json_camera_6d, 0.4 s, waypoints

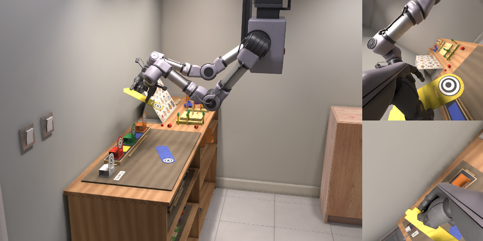R -273 -170 2325, -31 47 -83, -39 73 56, 0, tips 15 42 124, 21 53 125, 5 52 125, -11 40 59, -27 39 53. L -172 -123 2279, -33 75 56, -19 53 -82, 43, tips 15 -7 121, 24 -87 122, 5 -43 72, -11 -41 64, -27 -38 59. Base. Camera 853, 0 -95 -31
{"right": {"position": [-0.273, -0.170, 2.325], "rotation": [-0.867, -0.496, 0.049, -0.388, 0.733, 0.559], "gripper": 0.000, "thumb": [0.015, 0.042, 0.124], "index": [0.021, 0.053, 0.125], "middle": [0.005, 0.052, 0.125], "ring": [-0.011, 0.040, 0.059], "little": [-0.027, 0.039, 0.053]}, "left": {"position": [-0.172, -0.123, 2.279], "rotation": [0.922, 0.386, 0.031, -0.195, 0.531, -0.825], "gripper": 0.043, "thumb": [0.015, -0.007, 0.121], "index": [0.024, -0.087, 0.122], "middle": [0.005, -0.043, 0.072], "ring": [-0.011, -0.041, 0.064], "little": [-0.027, -0.038, 0.059]}, "base": [0.000, 0.000, 0.000]}

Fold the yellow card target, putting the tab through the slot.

{"right": {"position": [-0.266, -0.169, 2.338], "rotation": [-0.864, -0.474, 0.171, -0.356, 0.815, 0.458], "gripper": 0.000, "thumb": [0.019, 0.071, 0.108], "index": [0.020, 0.037, 0.117], "middle": [0.005, 0.037, 0.116], "ring": [-0.011, 0.041, 0.057], "little": [-0.027, 0.040, 0.051]}, "left": {"position": [-0.147, -0.122, 2.262], "rotation": [0.906, 0.401, 0.133, -0.171, 0.635, -0.753], "gripper": 0.027, "thumb": [0.015, -0.019, 0.108], "index": [0.023, -0.075, 0.110], "middle": [0.005, -0.043, 0.074], "ring": [-0.011, -0.040, 0.066], "little": [-0.027, -0.038, 0.059]}, "base": [0.000, 0.000, 0.000]}
